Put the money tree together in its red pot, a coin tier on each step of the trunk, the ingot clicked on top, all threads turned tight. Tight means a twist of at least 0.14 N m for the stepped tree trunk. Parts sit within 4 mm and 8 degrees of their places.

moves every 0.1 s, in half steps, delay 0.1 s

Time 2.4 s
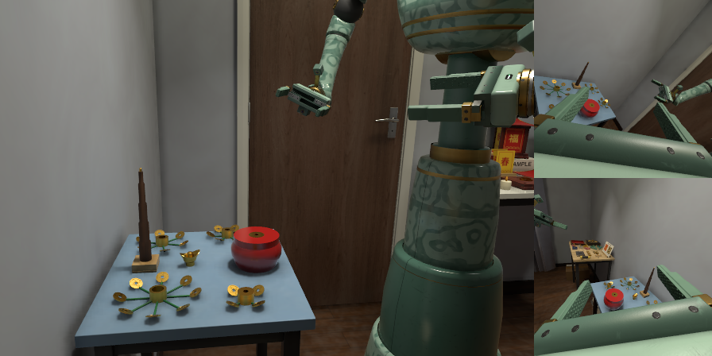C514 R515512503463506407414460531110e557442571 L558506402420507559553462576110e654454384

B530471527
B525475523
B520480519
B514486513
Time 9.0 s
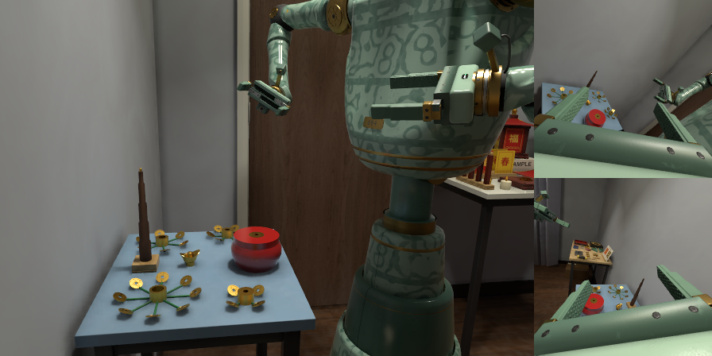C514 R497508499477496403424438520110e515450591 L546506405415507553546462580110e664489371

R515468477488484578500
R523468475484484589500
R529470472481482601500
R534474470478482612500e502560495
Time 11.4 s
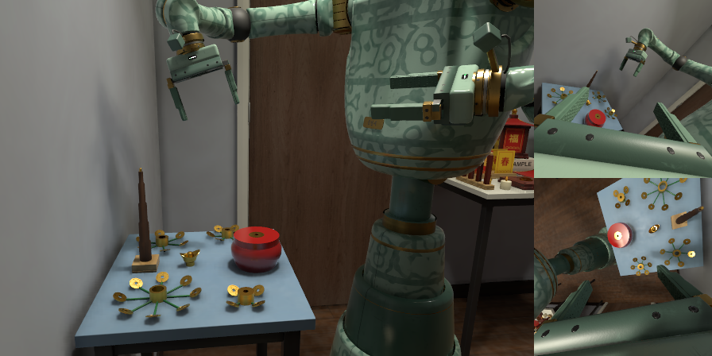C514 R464513461519598495404517476110e478457532 L546506405415507553546462580110e664489371

R443458488505470533500e497466472
R460466491504480525500e499476485
R477478494503488514500
R490492498501494506500
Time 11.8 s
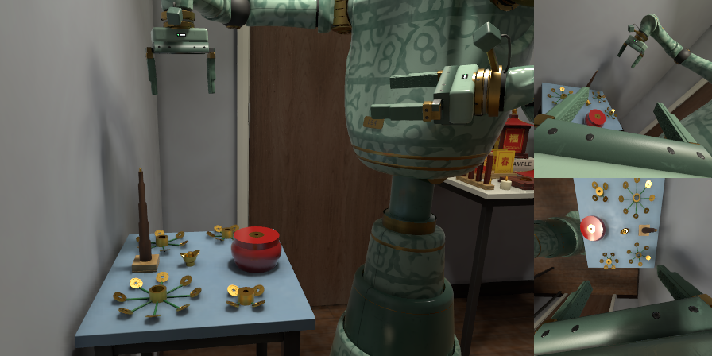C514 R455507459502600500408501462110e478452528 L546506405415507553546462580110e664489371

hold
hold
hold
R503500501
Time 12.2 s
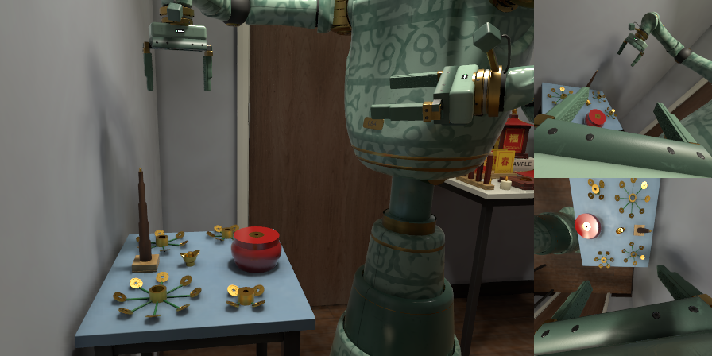C514 R455506459500600500408500460110e478451528 L546506405415507553546462580110e664489371

R502500499500500500488 L500500500
R493500490 L487508509496506500500
R479500477500500500465 L470520521489512501500
R461500457 L450534534483518502500
R448500441500502500477 L438546542480520501500
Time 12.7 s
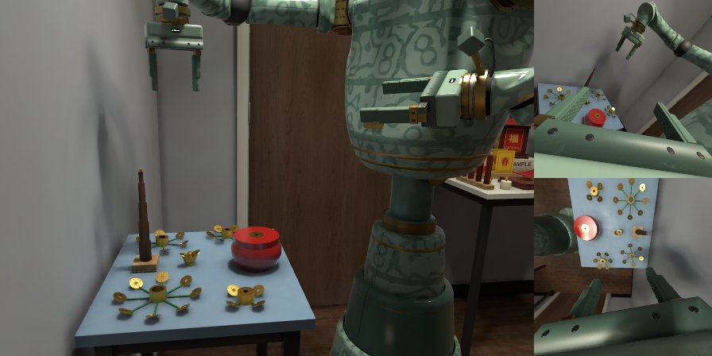C514 R451506455500600500408500460075e478451521 L541510409419510558553467579110e655492365

R442500433 L430552548476524501500
R441500431501500502488 L428554549475526499500
R449498443 L427554550473528500500
R462498456 L427556550473528500500
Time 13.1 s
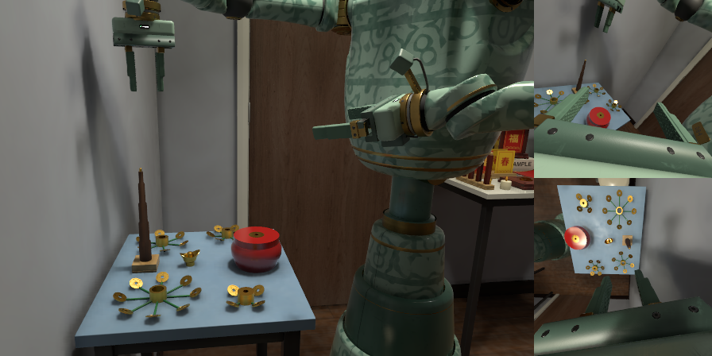C514 R439506441501600501408501461040e482451499 L526521419430520569566481572110e631500357

R479498477 L428556552473528500500e386540508
L429556551473526500500
L428554549473526500500
R498498501 L431552546473524500500
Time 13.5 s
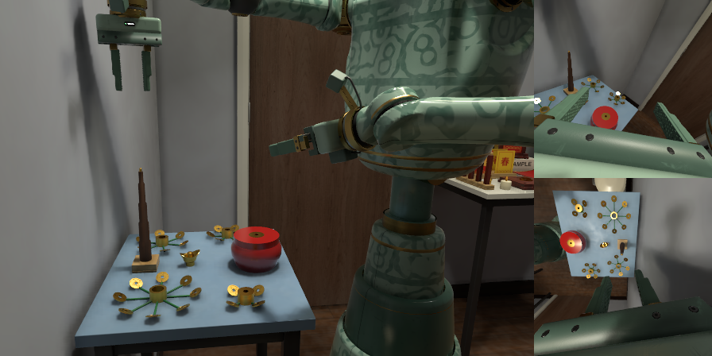C514 R436506438500600501408500461040e485451492 L511533429444533576579493561110e608507360

L441544538478520500500
L453536530482516500500
L473520518489510501500
L490508507496504500500
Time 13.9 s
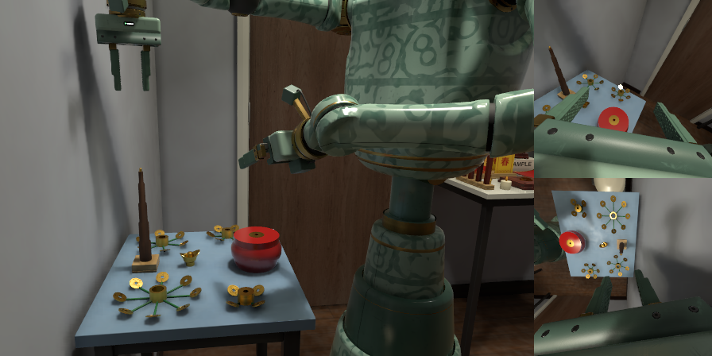C514 R436506438500600500408500461040e485451491 L501540435454542578586500551110e592508365

hold
hold
L502498499
hold
hold
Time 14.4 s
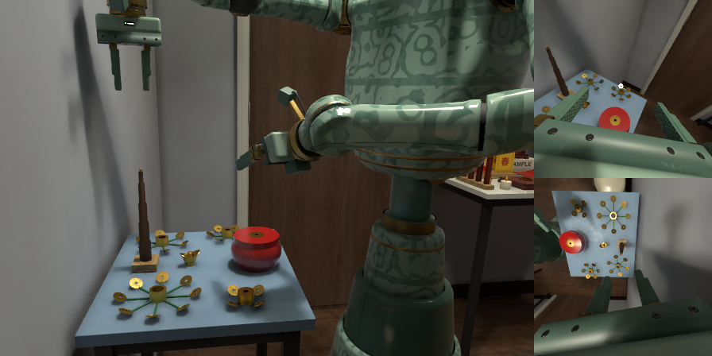C514 R436506438500600500408500461040e485451491 L501541435454542578586500551110e592508365

R501498502 L503498501
hold
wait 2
R503502501 L500502500
R503512501e496510506 L500512500e499510498
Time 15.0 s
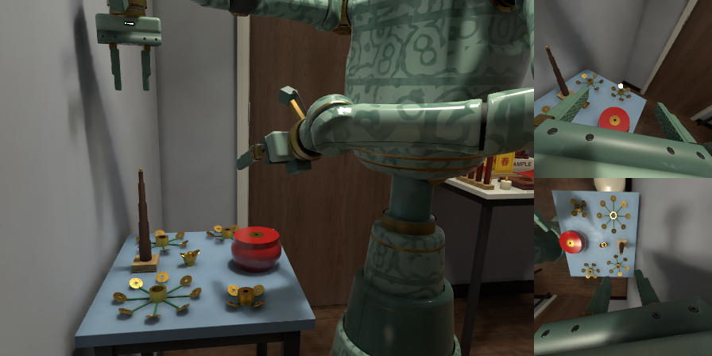C514 R436506438500600500408500461040e485451492 L501541435454542578586500551110e592508365

R500526500e492522506 L500526500e498524496
R498542501e492532506 L500540500e497538495
R499552498e490538507 L500550500e498546496
R500554500e488542508 L500554500e498548496
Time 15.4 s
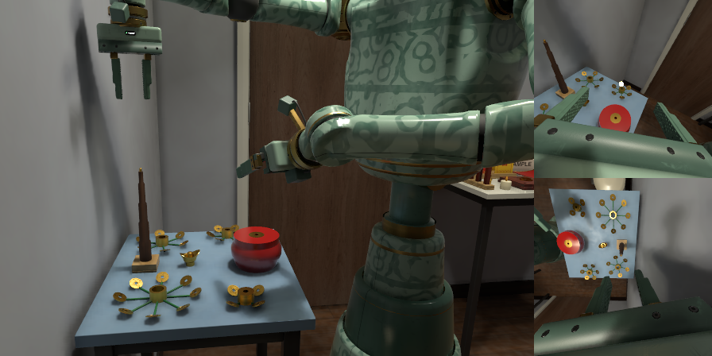C514 R436515438500600500408500461040e483457493 L501549435454542578586500551110e591515364

R500550500e488542508 L503552501e498548496
R500542500e487538511 L500544500e497544495
R501542502e487538511 L500542500e497544495
R503544501e487538511 L500542500e497544495
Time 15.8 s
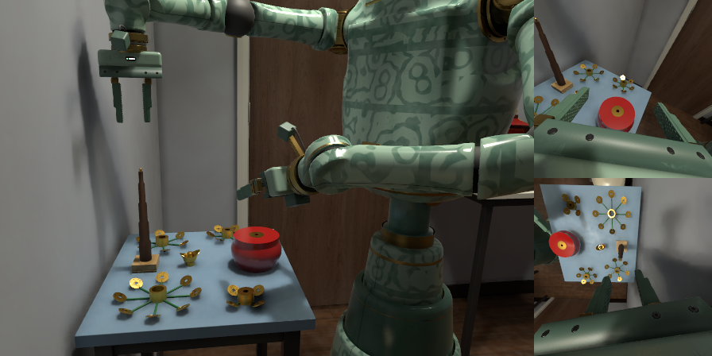C514 R436524438500600500408500461040e481466495 L501558435454542578586500551110e591525363

R502540499e488534508 L503540501e496542493
R500538500e488532508 L501540502e496542493
R501536502e487532511 L501538502e496542493
R501526502e487526511 L500528500e496538488
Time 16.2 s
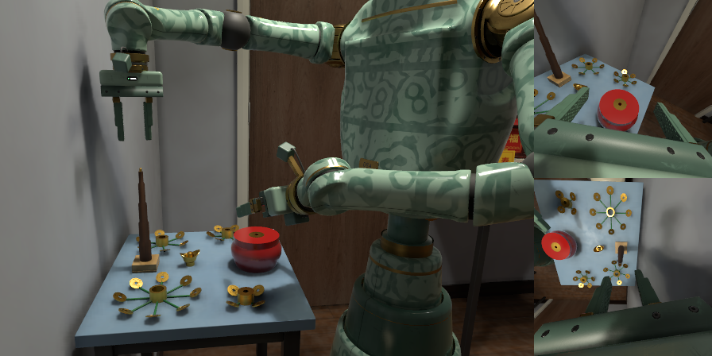C514 R436533438500600500408500461040e478473497 L501568435454542578586500551110e590534362

Le497522490
R502500499
hold
hold
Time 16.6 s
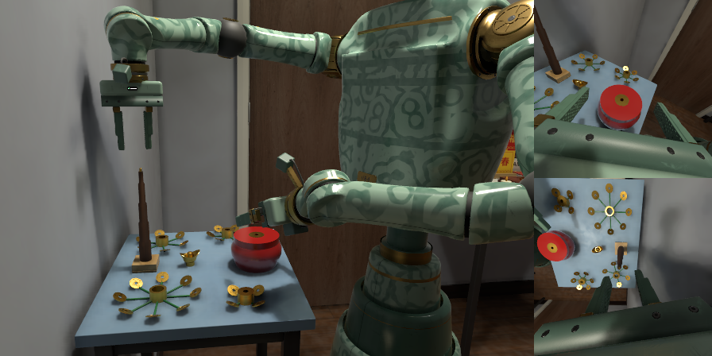C514 R436535438500600500408500461040e477474497 L500569435454542578586500551110e590536360

hold
R503516501 L496514511
R505532502498500501500 L493526521
R506550504 L488534530
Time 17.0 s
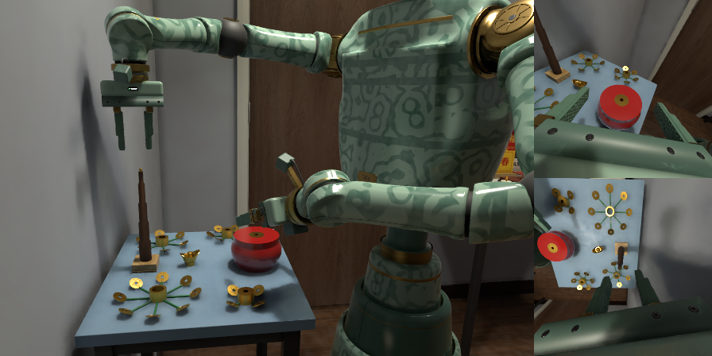C514 R437538438500600500408500461040e477476498 L500572437454542578586500551110e589538362

R504560504 L487536531
R504564504 L486538530
R505560502 L487536527
R505556502 L489530523
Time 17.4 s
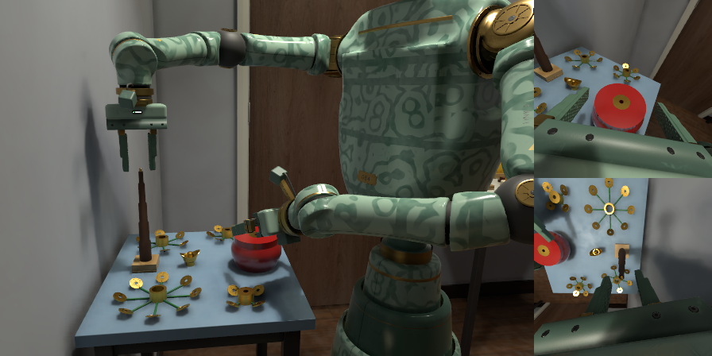C514 R437549439500600500408500461040e476483499 L497579443454542578586500551110e585542369

R503552501 L490524521
R501544502 L495514512
R500534500
R500518500
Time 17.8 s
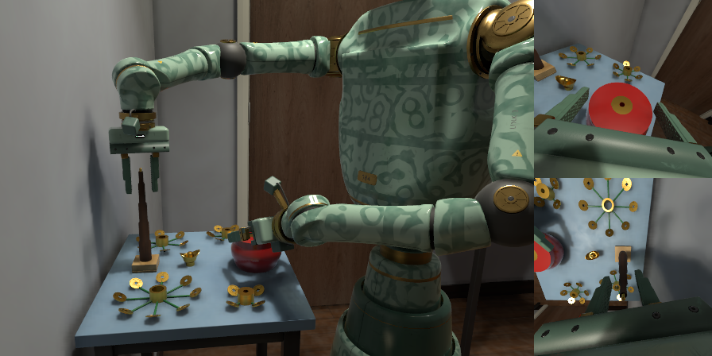C514 R438560439500600500408500461040e477488498 L495583446454542578586500551110e583544372

hold
hold
R503500501 L501498502500500500485
hold
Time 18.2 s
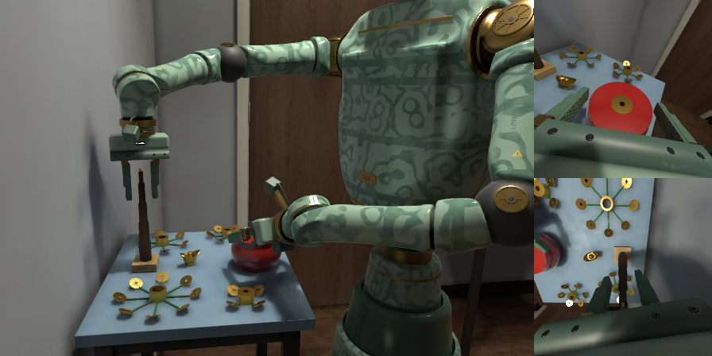C514 R438561439500600499408500461040e477489498 L495583446454542578586500551099e583544371

L501500502
hold
L501500502500500500495
hold
R500498500500500500460
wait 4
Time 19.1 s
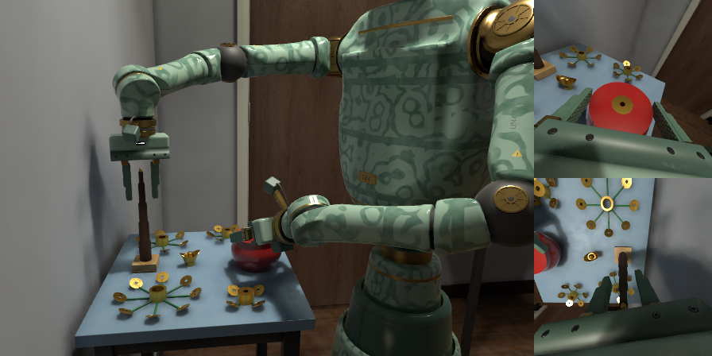C514 R438561439500600500408500461040e477489498 L495583446454542578586500551100e583544371

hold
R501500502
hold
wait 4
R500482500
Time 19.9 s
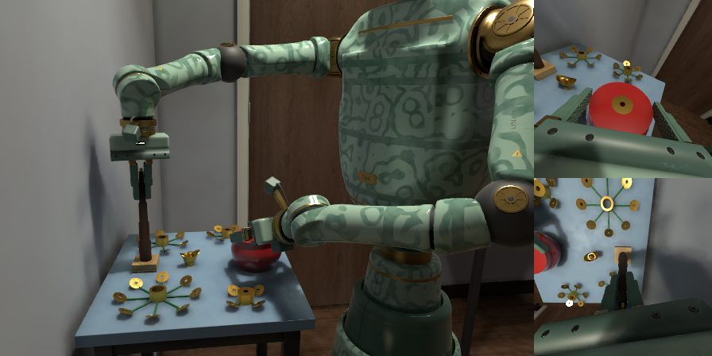C514 R438561439500600499408500461012e477489498 L495583446454542578586500551100e583544372

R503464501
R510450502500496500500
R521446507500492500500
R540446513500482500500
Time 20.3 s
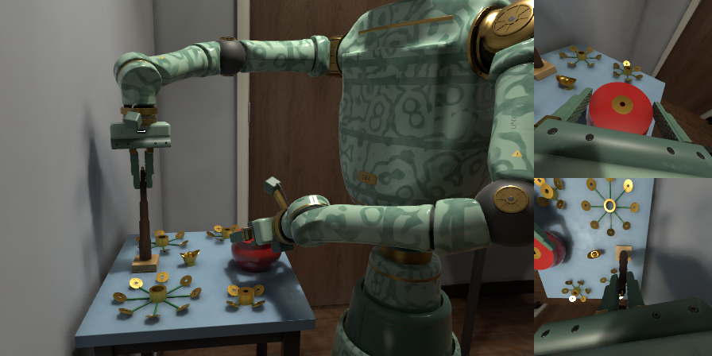C514 R440552439499600500409499458013e475483501 L495583446454542578586500551100e583544372

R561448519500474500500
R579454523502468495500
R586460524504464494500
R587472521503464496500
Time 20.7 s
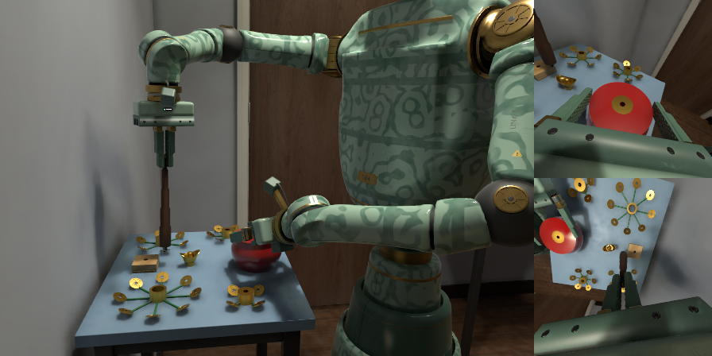C514 R456542444499600499422499437007e474475513 L495583446454542578586500551100e583544372

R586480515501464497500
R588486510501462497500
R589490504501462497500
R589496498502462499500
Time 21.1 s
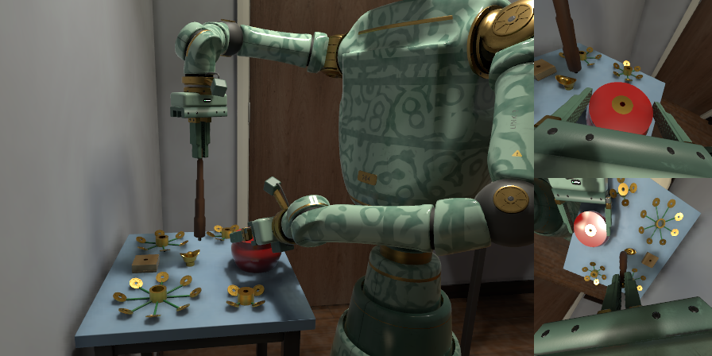C514 R472539446500600499439499421007e474471518 L495583446454542578586500551100e583544372

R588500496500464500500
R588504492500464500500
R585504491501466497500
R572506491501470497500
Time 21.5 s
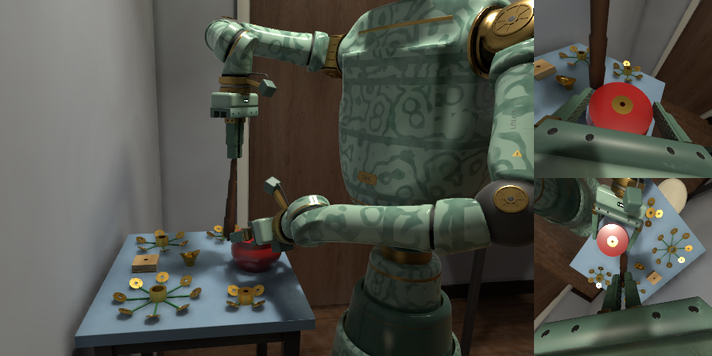C514 R489540445498600499461498408008e474470514 L495583446454542578586500551100e583544372

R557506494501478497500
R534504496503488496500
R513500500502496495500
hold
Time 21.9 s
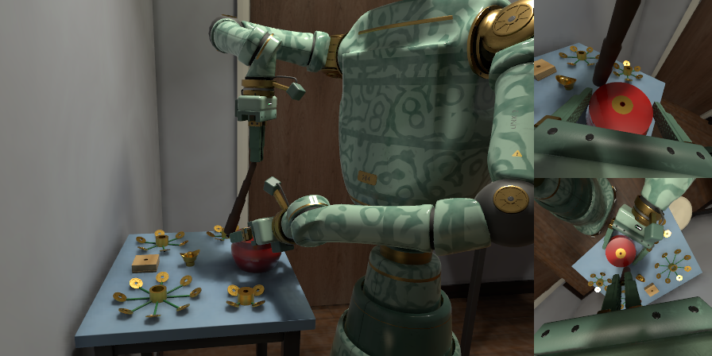C514 R497541444499600500471500404007e474470511 L495583446454542578586500551100e583544372

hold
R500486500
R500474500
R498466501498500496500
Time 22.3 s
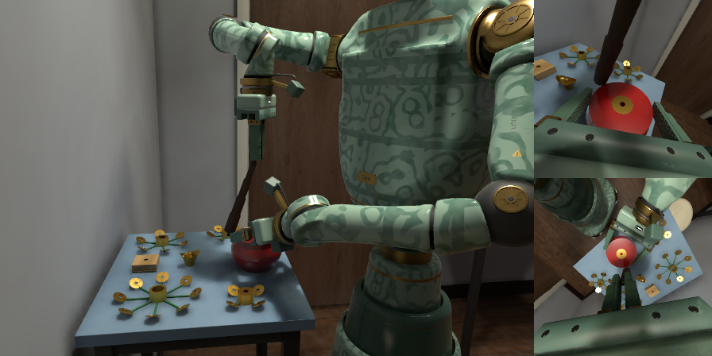C514 R497538444501600500471500404007e474469511 L495583446454542578586500551100e583544372

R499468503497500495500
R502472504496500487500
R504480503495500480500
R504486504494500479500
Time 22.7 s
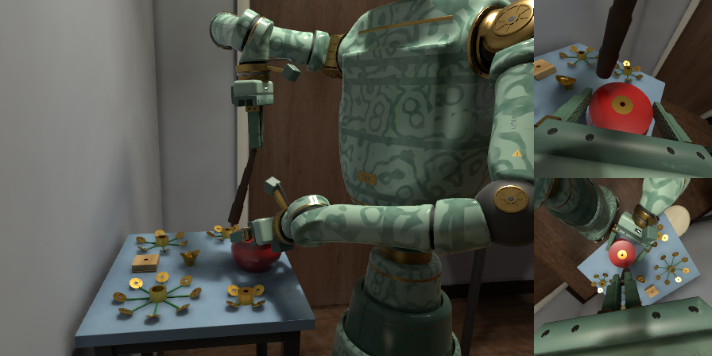C514 R497533444512599497471500404007e474469516 L495583446454542578586500551100e583544372

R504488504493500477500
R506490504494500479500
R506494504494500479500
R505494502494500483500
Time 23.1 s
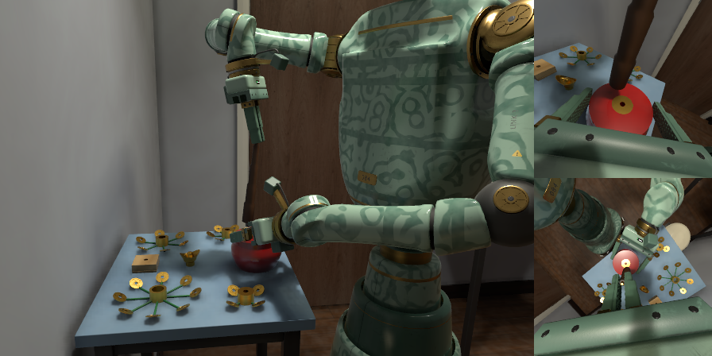C514 R498531445525596493471500404007e473473520 L495583446454542578586500551100e583544371

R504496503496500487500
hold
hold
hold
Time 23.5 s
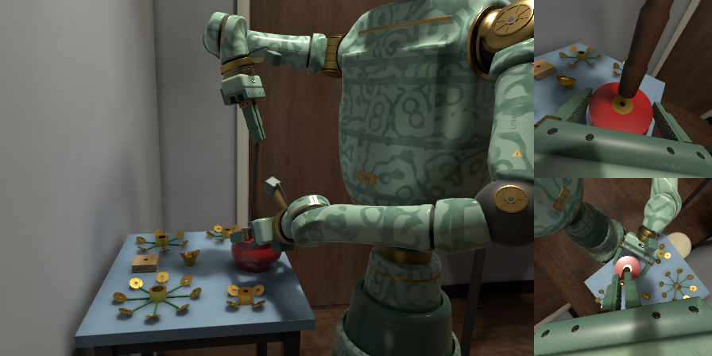C514 R498530445531595491471500404007e473474522 L495583446454542578586500551100e583544372

R502506499
R504514498
R504516498
R504514500
R503514501
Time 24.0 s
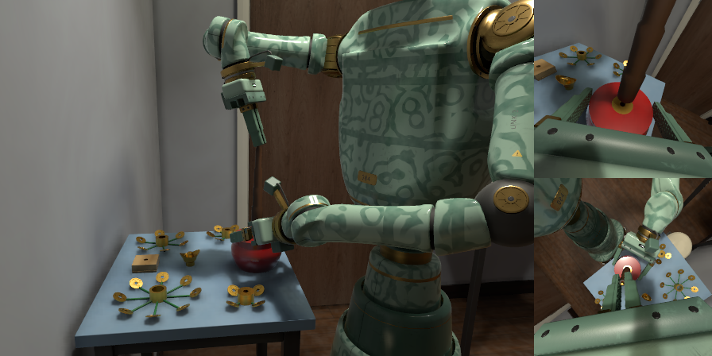C514 R499533445531595491471500404007e473476521 L495583446454542578586500551100e583544371

R501514502
R500512500
R500512500
hold
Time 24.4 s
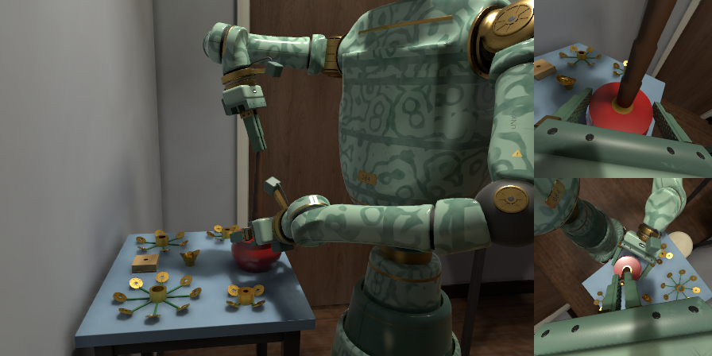C514 R499536445531595491471500404007e473478521 L495583446454542578586500551100e583544371

R501502502
hold
hold
R500498500500500500500
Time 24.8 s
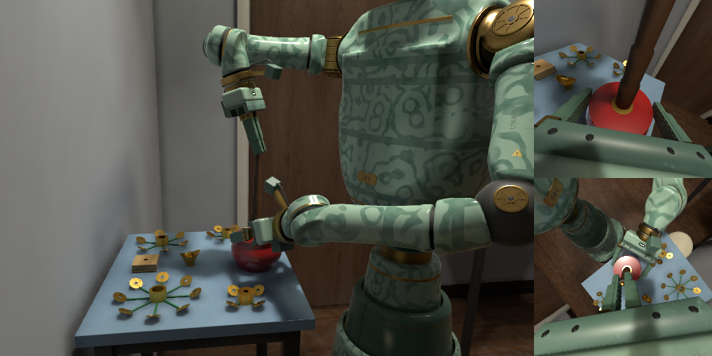C514 R498536445531595490471500404007e473478522 L495583446454543578586500551100e583543371

hold
hold
hold
R503498501500500500522
hold
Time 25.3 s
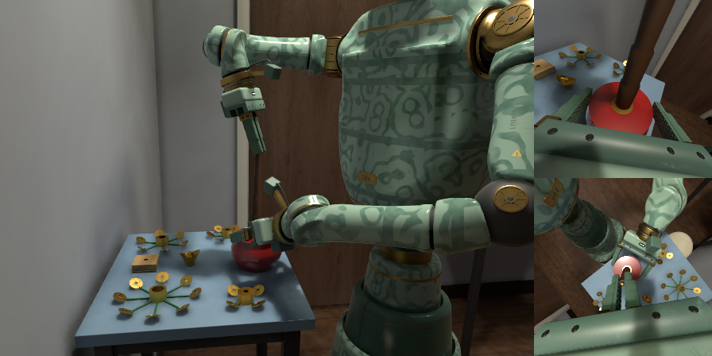C514 R498537445531595490471500404007e473478522 L495583446454543578586500551100e583544372

hold
R500500500
hold
R500506500502500504500
R503514501502500508500
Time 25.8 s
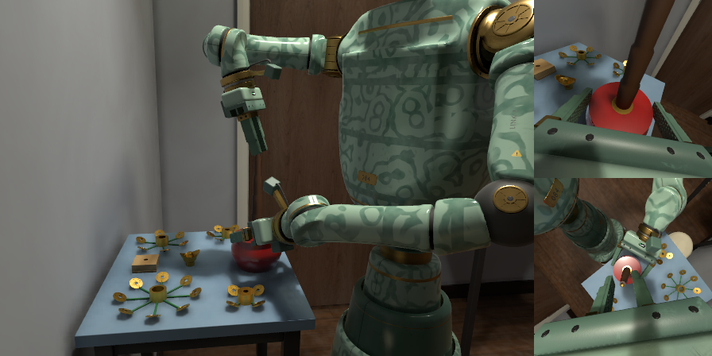C514 R498537445531595490471500404029e473478521 L495583446454542578586499551100e583544372

R501522502504500513500
R499526503507500519500
R498530501507500523500
R498532501507500523500
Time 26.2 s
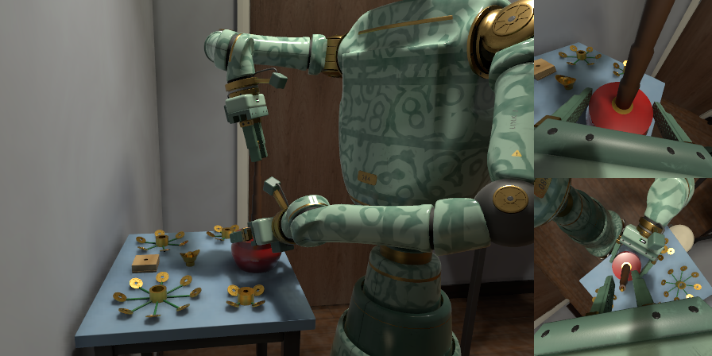C514 R498542445519598495471500404029e473477518 L495583446454542578586499551100e583544372

R496532502506500521500
R496530502506500521500
R496526502505500520500
R498518501503500514500
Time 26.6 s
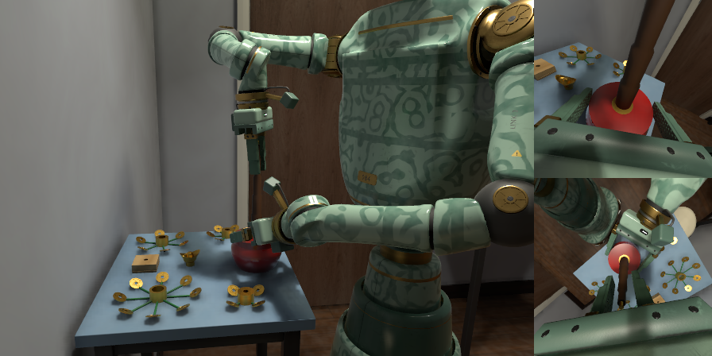C514 R498548445506600499471500404029e473476512 L495583446454543578586499551100e583544372

R500508500502500508500
R501502502
hold
R501500502500500500470
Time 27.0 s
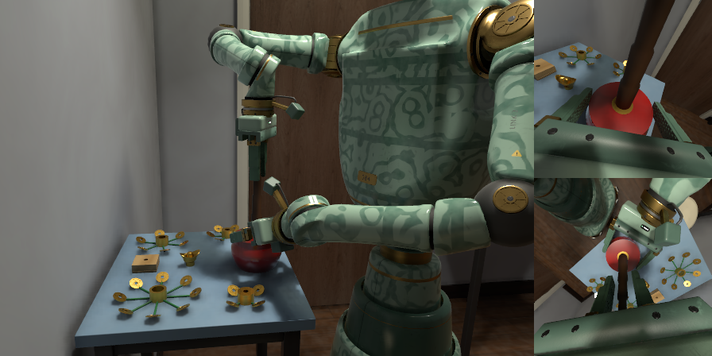C514 R497550445500600500471500404029e474476511 L495583446454542578586499551100e583544372

hold
hold
hold
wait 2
R502500499500546500500
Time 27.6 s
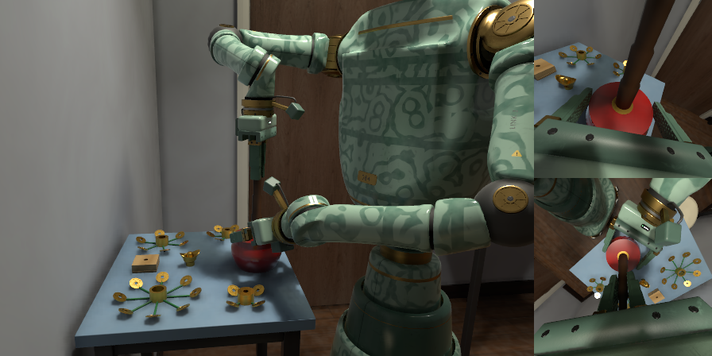C514 R497550445500600500468500405015e474476511 L495583446454542578586499551100e583544372

R502500499500594500500
R503502501500614500500
R503502501500616500500
R503502501500616500500
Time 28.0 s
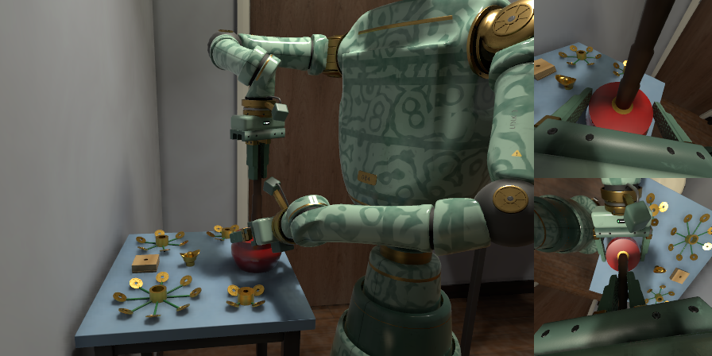C514 R497550445500600500410500457015e473481512 L495583446454543578586500551100e583544372

R503502501500616500500
R503502501498616501500
R503502501498616501500
R503502501500616500500
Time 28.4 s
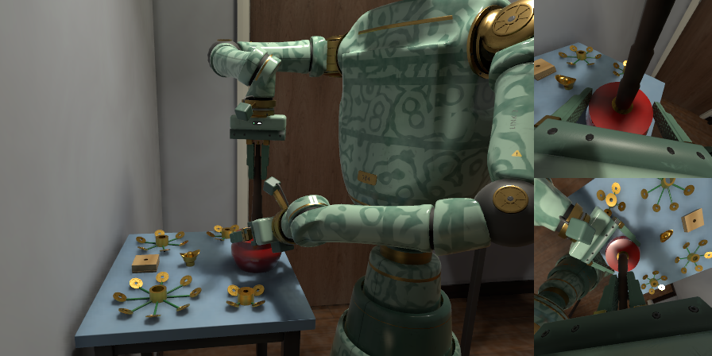C514 R497550445500600500404500528015e473486513 L495583446454542578586500551100e583544372

R503502501500618500500
R503502501499618498500
R503502501499616498500e505544506
R503502501500616500500
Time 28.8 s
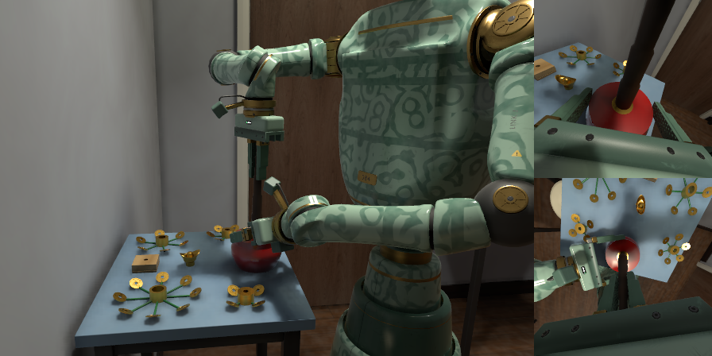C514 R497550445500600500457500590015e474493514 L495583446454543578586500551100e583543372

R503502501500616500500
R504502500500616500500
R504504500500616500500
R504504500500616500500
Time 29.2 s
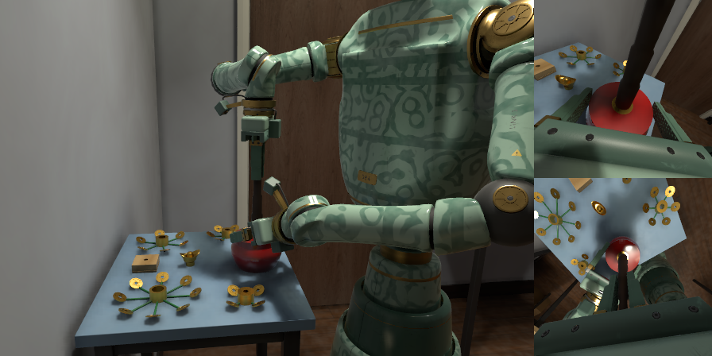C514 R497550445499600500547500588015e475500514 L495583446454542578586500551100e583543372

R503504501499616498500e506528504
R503504501499616498500e503512501
R503504501500608500500
R504504500500570500500
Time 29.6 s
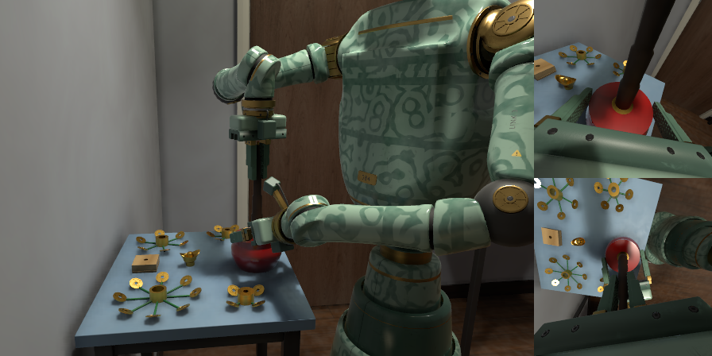C514 R497550445500600500593500537015e476504514 L495583446454543578586499551100e583544371

R504502500500528500500
hold
hold
R500500500500500500500
hold
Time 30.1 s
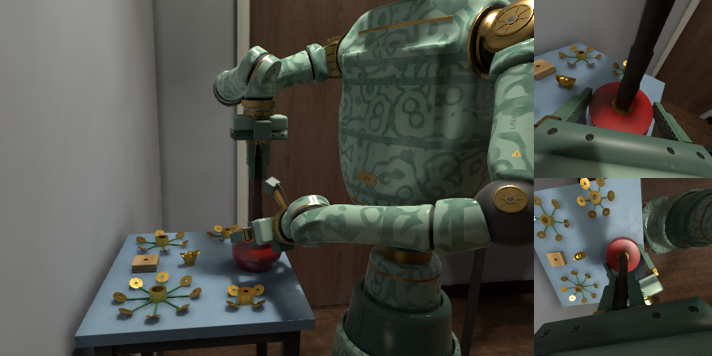C514 R497550445500600500597500525015e476505514 L495583446454542578586500551100e583544372

hold
hold
R503498501500500500510
hold
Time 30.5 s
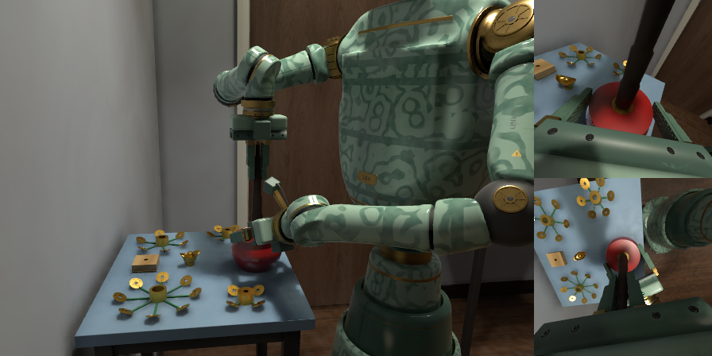C514 R497550445500600500597500524025e476505514 L495583446454543578586499551100e583544372

hold
R500500500
R500500500500496500500
R503502501500462500500
R503502501499418498500
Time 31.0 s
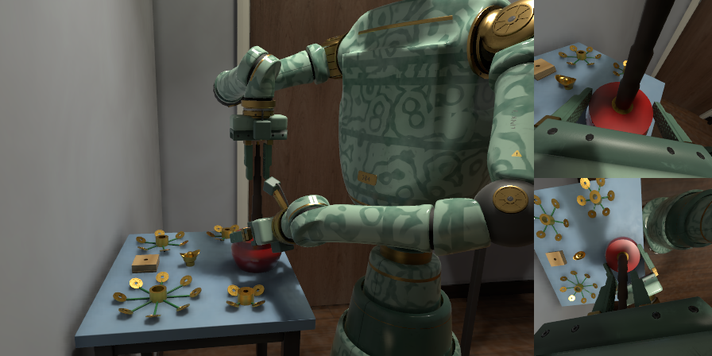C514 R497550445500600500591500541025e476504513 L495583446454542578586499551100e583544372

R501502502499390498500
R500500500500384500500
R500498500500384500500
R500498500499384498500
